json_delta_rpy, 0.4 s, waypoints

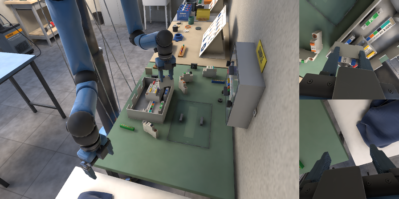R 361 -528 132, 0 0 -100, 0 -100 0, 94. L 395 8 163, 1 0 -100, -73 -68 -1, 44. Base. Camera 719 -727 738, -38 64 -67, 89 45 -8

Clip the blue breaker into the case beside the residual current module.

{"right": {"position": {"x": -0.1, "y": 0.1, "z": 0.0}}, "left": {"position": {"x": -57.8, "y": -62.0, "z": -5.9}, "rotation": {"roll": 0.3, "pitch": 0.5, "yaw": -29.1}, "grip": 0.34}, "base": {"forward": 0.3, "left": -0.2, "turn_left": 0.0}}
